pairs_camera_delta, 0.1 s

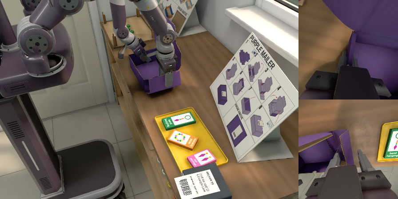R 70 -88 1175, 4 70 71, 35 66 -67, 58. L -9 -213 1435, 55 49 67, 34 60 -72, 13. Base. Camera 793, -7 -76 -65

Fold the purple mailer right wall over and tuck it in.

R: position x=-2 y=+23 z=+30 rotation rx=+1.4 ry=-0.7 rz=-0.1 | L: position x=+1 y=+1 z=+1 rotation rx=+0.4 ry=+0.4 rz=-0.6 grip=-5
